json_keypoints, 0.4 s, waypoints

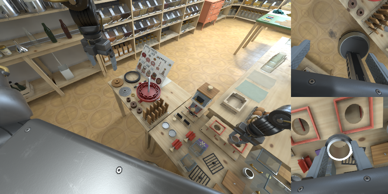R 474 -423 174, 1 0 -100, -53 -85 0, 45. L 472 362 508, 0 0 -100, 0 -100 0, 110. Base. Camera 121 25 831, 57 20 -80, 33 -94 0
{"right": {"points": [473.1, -423.1, 293.6, 491.1, -396.0, 173.7, 456.9, -450.7, 173.5]}, "left": {"points": [471.6, 361.7, 628.3, 471.6, 296.6, 508.3, 471.5, 426.6, 508.2]}, "base": [0.0, 0.0, 0.000]}

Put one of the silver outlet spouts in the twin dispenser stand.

{"right": {"points": [484.4, -482.7, 275.3, 501.6, -458.6, 155.4, 470.5, -508.3, 155.3]}, "left": {"points": [471.5, 361.5, 628.5, 471.5, 296.4, 508.5, 471.4, 426.4, 508.5]}}
